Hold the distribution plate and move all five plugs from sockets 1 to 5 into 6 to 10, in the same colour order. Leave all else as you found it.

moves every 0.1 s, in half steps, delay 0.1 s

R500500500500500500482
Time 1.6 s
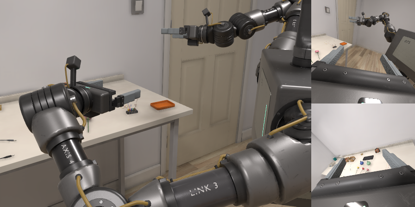C520 R512557591408507540540527587110e634527584 L478571461554507584584502446110e480593359

R495510504
R488528511498502496500
R480550520496502495500
R472566525495504492500
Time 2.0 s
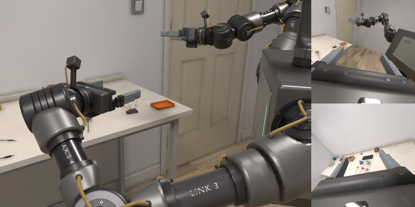C520 R510560592409509540541528587092e633530586 L478571460554507584584502446110e480593359

R467580529495504492500 L500500500
R463592535495504490500
R460598536493504488500
R459600538493506488500
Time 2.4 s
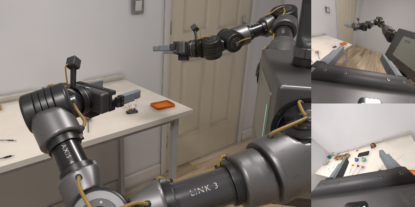C520 R503578599411516542545528585092e625543595 L478571460554507584584502446110e480593359

R459600538492508487500
R457602537490510482500
R457598537486510477500
R458594535484512473500
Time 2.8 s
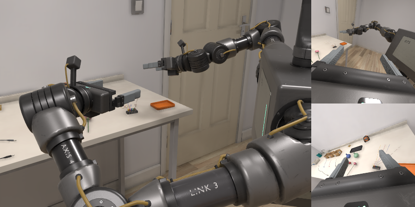C520 R493600607416530546554528580092e611562602 L478571461554507584584502446110e480593359

R462586533482516469500
R465574528482516469500
R469562523480516468500
R474552519480516468500
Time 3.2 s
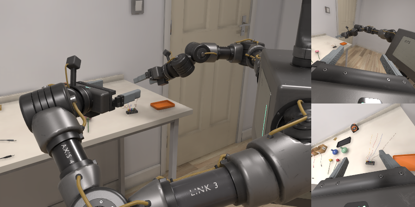C520 R486617613430553548567525570092e594583603 L478571461554507584584502446110e480593359

R476544515482516469500
R479538515483516467500e394520483
R479536510483514467500e400484485
R480532509482514469500e409452486
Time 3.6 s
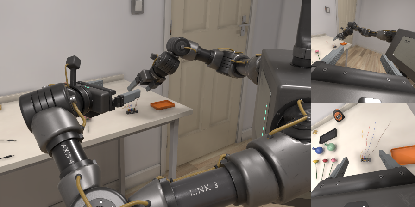C520 R482624616446570547577518561092e578589601 L478571461554507584584502446110e480593359

R482532510482516469500e416436486
R482528512482516469500e419430481
R485526512484514473500e422442473
R487522508486512477500e430460471
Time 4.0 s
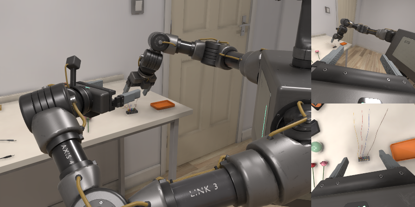C520 R477632618470587540586507550092e557575596 L478570460554507584584502446110e480593359

R491520506490508482500e443472475 Le501500498
R492512505494506487500e457478482
R496506502495504492500
R498502499498502496500
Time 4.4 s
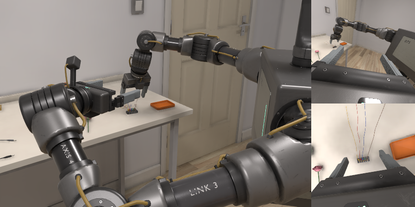C520 R476635619481591536589501545092e548571592 L478571461554507584584502446110e480593359

hold
R500500500
hold
R500502500500500500470
R499512494e500498500 Le500500500
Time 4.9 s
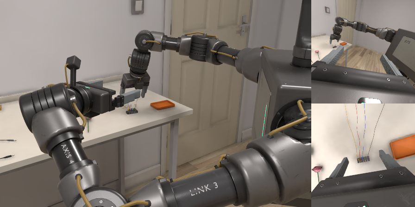C520 R476635619482591536589500545092e547571592 L478571460554507584584502446110e480593359

R499524487e499500502
R499536483e500502500
R499544483e499504502
R499546487e497502501
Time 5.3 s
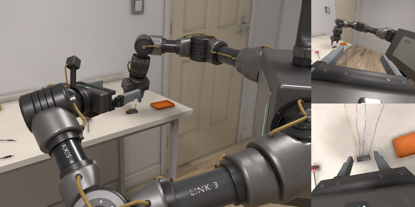C520 R476642617482591536589500545062e547571592 L478571460554507584584502446110e480593359

R500542493e497504498
R499530497
R501524498
hold
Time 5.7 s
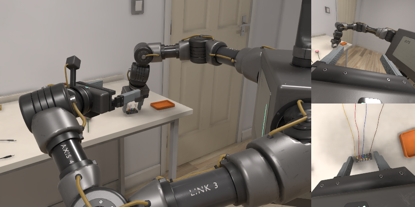C520 R475649616482592536589500545062e547573591 L478571460554507584584502446110e480593359

hold
R500498500500500500476
hold
hold
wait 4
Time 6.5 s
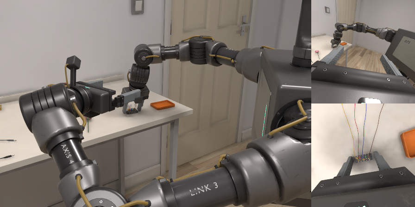C520 R475649616482592536589500545062e547573591 L478571461554507584584502446110e480593359

hold
hold
hold
R501484498
R501466498
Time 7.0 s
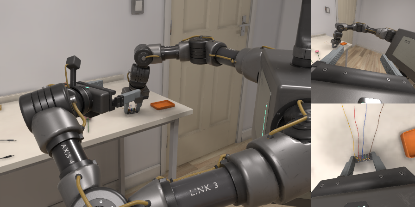C520 R475649616482592536589500545049e547572591 L478571461554507584584502446110e480593359

R499444497e502462501 Le501500498
R500432488500498500500e503448499
R500434457502490501500e506434499
R500450423500484500500e505436496
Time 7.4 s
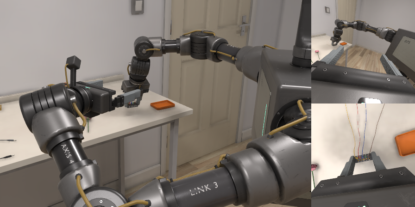C520 R475638614481591536589501546049e548563592 L478571461554507584584502446110e480593358

R501474400501478498500e497446491
R503492390499474497500e493458488 L500502500500500500460
R503504385498472499500e490464486 L500520507500498500460
R501508384498474499500e480472482 L502538516500494500460
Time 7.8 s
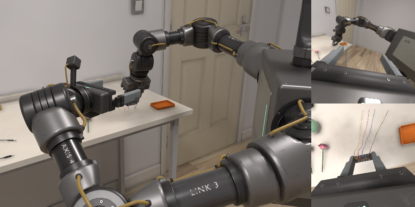C520 R476633597476591534582500558049e547555590 L478571460554507584584502446110e480593358

R500508386498474499500e473484480 L505558522501490498460
R501508384498474499500e468490477 L503572525503488499460
R501508384498474499500e464490472 L504590531503488499460
R501506384500474500500 L503596535503486499471
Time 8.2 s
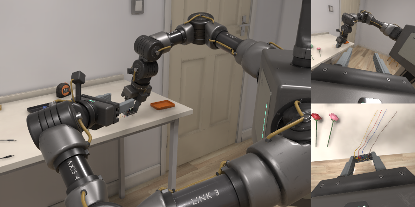C520 R476634573471591529570500572049e542551586 L478582465549506587587502450056e483602358

R500508386500472500500 L505602537502484497500
R501508384500472500500 L507604538502484497500
R501508384498474499500e446476443 L505604537502484497500
R503506385498474499500e446470436 L504604538501484498500
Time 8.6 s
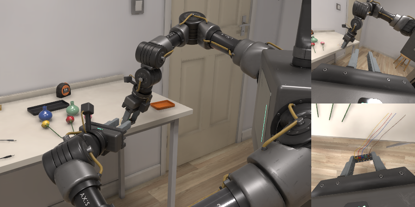C520 R476636547465591522553500585049e530548576 L479604473539504592592501461027e491619360

R501504384498474499500e447478435 L504606538501484498500
R503506385500474500500e447494435 L505604537503484499500
R501508388500474500500e448498433 L505602537503484499500
R503508392500474500500e452500431 L506598535501486498500
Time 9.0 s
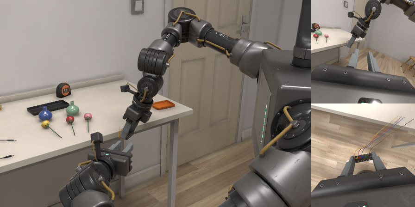C520 R477637524462591515536500593049e519545561 L480626481529502596596501471027e499632364

R503504407498478499500e463500440 L503584528501488498500
R502504420498482499500e470500447 L503572525501490498500
R502502439499486502500 L501554520501490498500
R502504456499490502500 L502540516
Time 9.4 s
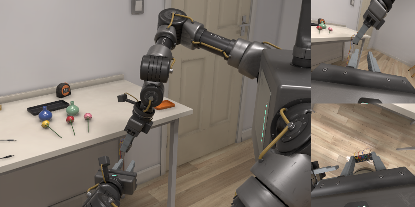C520 R477638507461591510524500597049e514545552 L480641486522500597597500478027e504637367

R503502478500494500500 L500520507500496500500
R500500493
hold
hold
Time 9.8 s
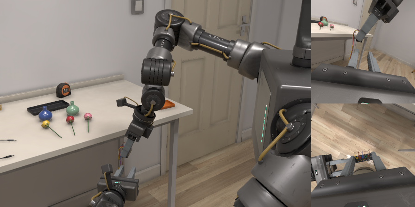C520 R477639501460591508519500598049e511546548 L481646488519500598598500481027e506640369

hold
hold
L503498514
L506498528
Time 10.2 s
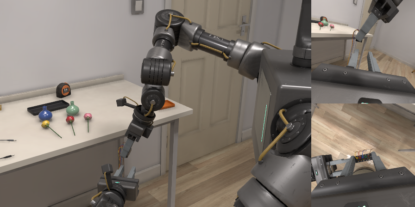C520 R477639501460591508519500598049e511546548 L481646488519500598598500481027e506640369

L509498542
L509498549
L508498553
L508496553
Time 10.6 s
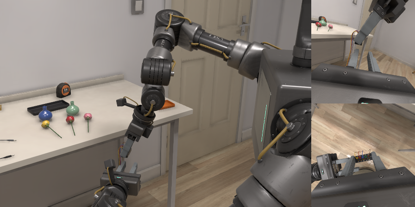C520 R477639501460591508519500598049e511546548 L482646497519500598598500481027e505640377

L498496547
L490492537
L481488521e491490528
L482484510
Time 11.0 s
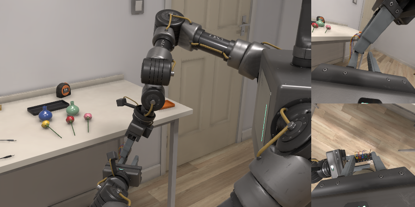C520 R477639501460591508519500598049e511546548 L482645505519500598598500481027e504639383

L487484501
L496484499
hold
L500496500
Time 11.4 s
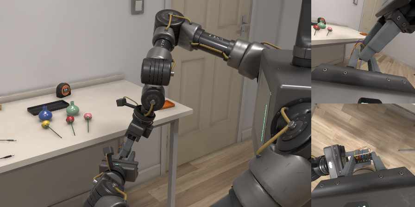C520 R477639501460591508519500598049e511546548 L479642506519500598598500481027e502637385

hold
L500500500502500501482
hold
hold
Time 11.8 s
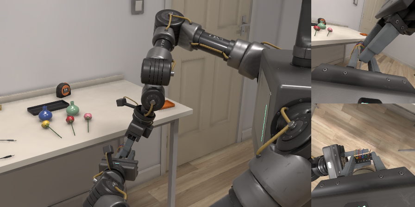C520 R477639501460591508519500598049e511546548 L479642506519500598598500481020e502637385

hold
hold
hold
R500500500500500500515
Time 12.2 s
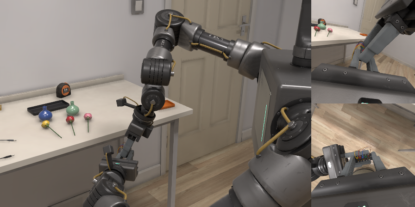C520 R477639501460591508519500598049e511546548 L479642506519499598598500481020e502637385

hold
hold
hold
R500498500 L500498500
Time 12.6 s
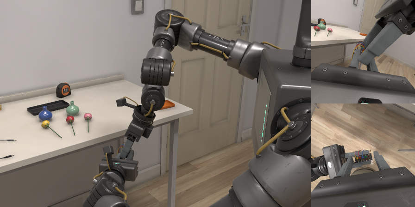C520 R477639501460591508519500598064e511546548 L479642506519499598598500481020e502638385

R501484498
R501466498500498500500
R503462499500488500500
R501474503501478498500
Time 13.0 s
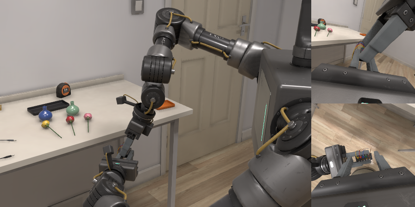C520 R477636501460591508519500598064e512543548 L479642506519499598598500481020e502637385

R499488504501470498500
R498496503502466497500
R499498502502464497500
R501498503502462497500
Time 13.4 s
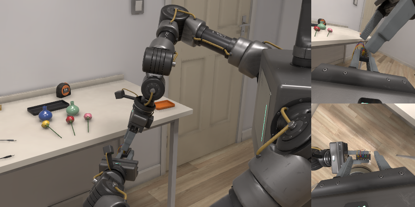C520 R477632502460592501499499600064e516542554 L479642506519499598598500481020e502637385

R501498503501462498500
R499498504502462497500
R499498504502462497500e519502526
R499498504502462497500
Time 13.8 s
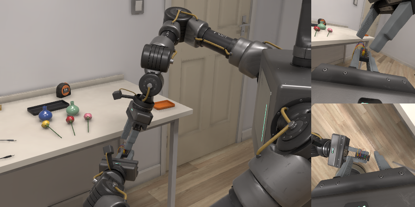C520 R477632502463593492473497596064e519544561 L479641506519499598598500481020e502637385

R502498504502464497500
R502498504501464496500
R499498504501462496500
R499498504501462498500
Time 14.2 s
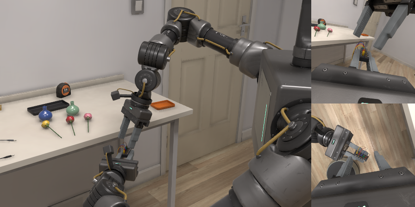C520 R478632503469594485449497586064e523545566 L479641506519499598598500481020e502638385

R502498504501462498500
R502498504502462497500
R502496504502462497500
R501498506502464497460
